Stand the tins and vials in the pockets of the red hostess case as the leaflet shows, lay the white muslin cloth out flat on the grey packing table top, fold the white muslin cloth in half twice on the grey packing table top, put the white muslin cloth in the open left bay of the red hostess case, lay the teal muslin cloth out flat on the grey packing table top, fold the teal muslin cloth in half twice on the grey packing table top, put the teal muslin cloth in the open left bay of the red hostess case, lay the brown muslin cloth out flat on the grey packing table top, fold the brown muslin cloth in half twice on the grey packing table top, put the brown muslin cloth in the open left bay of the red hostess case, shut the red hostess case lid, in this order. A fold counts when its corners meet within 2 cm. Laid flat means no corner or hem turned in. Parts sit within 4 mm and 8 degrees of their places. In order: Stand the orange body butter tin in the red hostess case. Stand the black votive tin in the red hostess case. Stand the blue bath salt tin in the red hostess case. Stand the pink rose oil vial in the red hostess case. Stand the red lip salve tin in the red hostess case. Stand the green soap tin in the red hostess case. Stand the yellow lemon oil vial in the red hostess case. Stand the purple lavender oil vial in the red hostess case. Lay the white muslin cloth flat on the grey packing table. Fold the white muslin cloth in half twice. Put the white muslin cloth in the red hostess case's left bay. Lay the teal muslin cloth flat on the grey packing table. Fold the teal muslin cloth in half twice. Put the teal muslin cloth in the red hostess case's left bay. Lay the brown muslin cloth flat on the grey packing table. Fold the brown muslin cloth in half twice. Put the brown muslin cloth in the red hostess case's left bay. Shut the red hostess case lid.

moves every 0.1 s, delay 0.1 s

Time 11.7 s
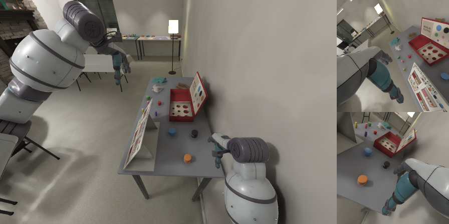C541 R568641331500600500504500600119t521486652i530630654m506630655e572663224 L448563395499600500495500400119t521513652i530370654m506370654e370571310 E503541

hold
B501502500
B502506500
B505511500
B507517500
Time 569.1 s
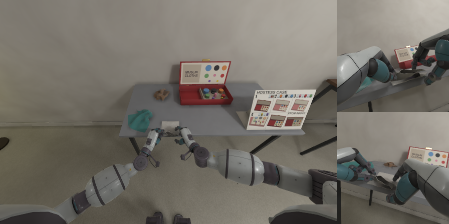C548 R521680357453577544500450587035t521520653i521596655m509554593e645615266 L497676360547554569500579438000t521450654i524431656m509444579e385641236 E500548

hold
hold
hold
hold
R500504500
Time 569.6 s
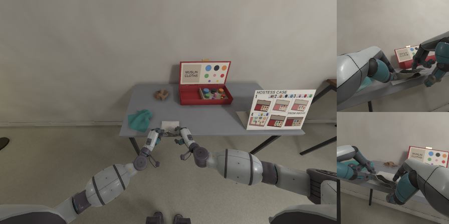C548 R521682358454576545500450586035t521520653i521596655m509554593e645615267 L497676360547554569500579438000t521450654i524431656m509444579e385641236 E500548

R500508500
R500509500
R500508500
R500505500
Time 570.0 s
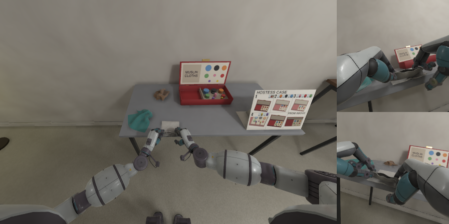C548 R521685358454576545500450586035t521520653i521596655m509554593e644617266 L497676360547554569500579438000t521450654i524431656m509444579e385641236 E500548

R500502500
R500502500i500499500
hold
Ri500498500
hold
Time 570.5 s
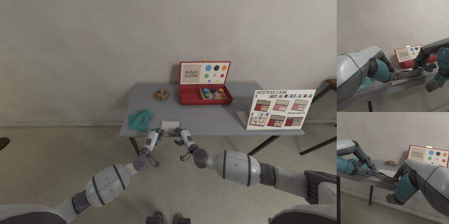C548 R521686358453576545500449586036t522520653i521597655m509554593e643617266 L497676360547554569500579438000t521450654i524431656m509444579e385641236 E500548

hold
Ri500497500
hold
R500501502 L500500501
R500501503i500497500 L500501501
R500501505 L500501502
R500502506i500498500 L500501503
R500502507 L500501503
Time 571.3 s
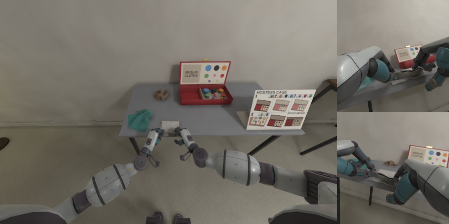C548 R521686359453576545500449586035t522520653i522595655m509554593e643617266 L497677361547554569500579438000t521450654i524431656m509444579e385641237 E500548

R500502507 L500502503
R500502506
hold
R500502502 L500500501
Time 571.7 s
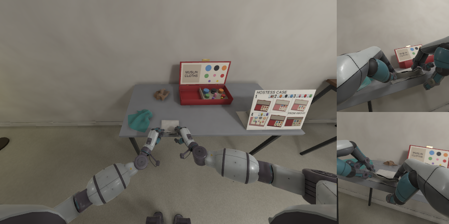C548 R521686361453576545500449586035t522520653i522595655m509554593e643618267 L497677362547554569500579438000t521450654i524431656m509444579e386641237 E500548

hold
Ri499500500
hold
R500501501 Li503517495
R500499500e501497504 Lt501490496i502511496m500501503
R500497500 L500499501t501502498i500501498m500502509
R500493501 L500498501t500509499i498489500m500500510
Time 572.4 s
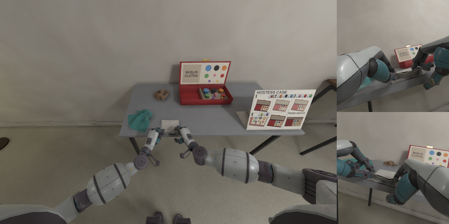C548 R521685361454576545500449586035t522520653i521596655m509554593e643617268 L497677362547554569500579438000t521450654i525432656m509444579e386641237 E500548

R500488501 L499496501t500510499i499492499m500501510
R500486499 L499497499t500509500i499493500m500500507
R500487498 L500499497t500504500m500500503
R500489498i500501500 L501500494i500499500m500500501
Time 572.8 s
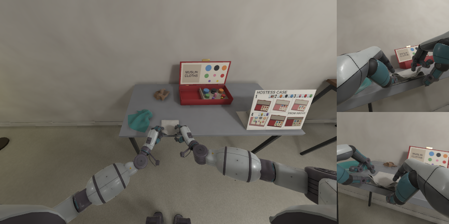C548 R521682361453576545500450586035t522520653i521595655m509554593e644615268 L497676362547554569500579439003t521458653i524424655m509446591e385641237 E500548

R500490499 L501500492i500501500
R500493500e503495503 L500500489i500501500
R500496500 L500499487
R500498500 L500497486
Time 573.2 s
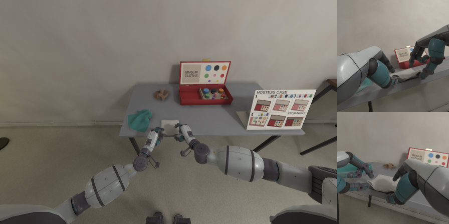C548 R521677361454576545500450586035t522520653i521596655m509554593e646613269 L497676359547554569500579438006t521461653i524423655m509446593e385641235 E500548

L500495486
L500493489
L500492492
L500493495
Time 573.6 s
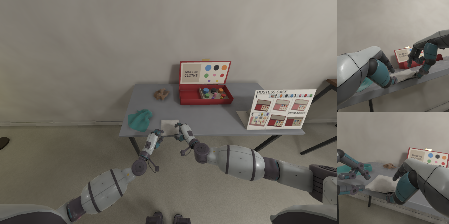C548 R521676361454576545500450586035t522520653i521596655m509554593e646613269 L497674353547554569500579438006t521461653i524424655m509446593e383640231 E500548

L500495497
hold
hold
L500500500
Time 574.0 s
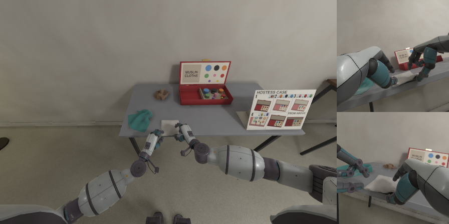C548 R521676361453576545500450586035t522520653i521596655m509554593e646613269 L497671351547554569500579438006t521461653i524424655m509446593e382639230 E500548

hold
Lt500501500i500498500
L500500500499500500500t500505500i499494500
R499501500 L500500501498500500500t500508500i499491500
L500500502497500500500t501511500i499490500
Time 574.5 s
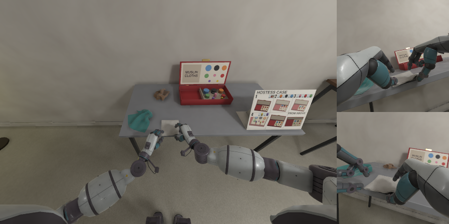C548 R521676361453576545500450586035t522520653i521596655m509554593e646613269 L497671351547555569500578438010t521464653i523420655m509446593e382639230 E500548

R499501500 L500500502497500500500t501511500i499489500
R499501501 L500500503496500500500t500511500i499489500
R499502501 L499501504495500500500
R499502501 L499501504494500500500
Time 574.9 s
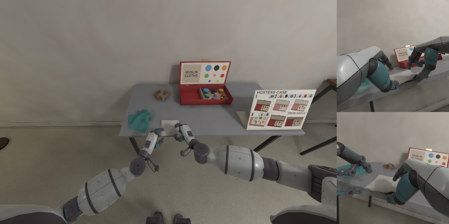C548 R520677361453576545500450586035t522520653i521596655m509554593e645613269 L497671353547558566500575434030t521477653i522406655m509446593e382639231 E500548

R499502500 L499501504494500500500t500502500
R499502500 L500501504495500500500
R499503501 L500501504495500500500
L500501504494500500500
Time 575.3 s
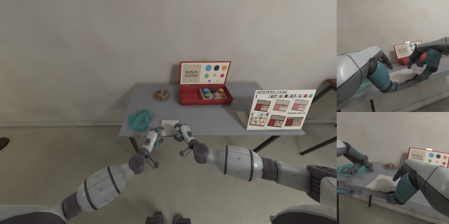C548 R520678361453576545500450586035t522520653i521596655m509554593e645614269 L496672354548563561500569428034t521479653i522404655m509446593e380638233 E500548

R500502500 L499502505494500500500
R499502500 L500502505495500500500
R499502500 L501501505495500500500
R499502500 L501501505495500500500
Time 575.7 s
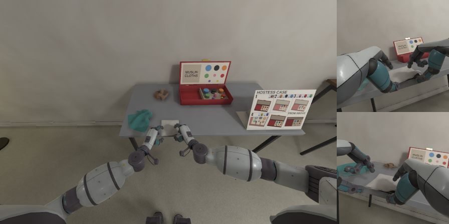C548 R520679361453576545500450586035t522520653i521596655m509554593e644615269 L496673356548568556500563423034t521480653i522404655m509446593e379636238 E500548

L501501505495500501500
R499502500 L501502504494500501500
R499502500 L501502505494500500500
R499503500 L501503505494500500500
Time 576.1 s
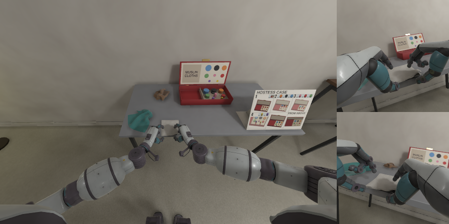C548 R519679361454576545500450586035t522520653i521596655m509554593e644615269 L497674358547573550500557418034t521480653i522404655m509446593e377634244 E500548

L501503506495500500500
R500502500 L502506507496500500500
R500503500 L503509507496500500500
L503510506e503500509
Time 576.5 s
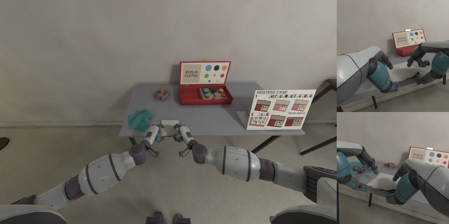C548 R519680361454576545500450586035t522520653i521596655m509554593e643616269 L497676360547575546500552414034t521480653i522404655m509446593e377632249 E500548

R499501501 L501509504
R499501500 L501508501
L500506501
hold
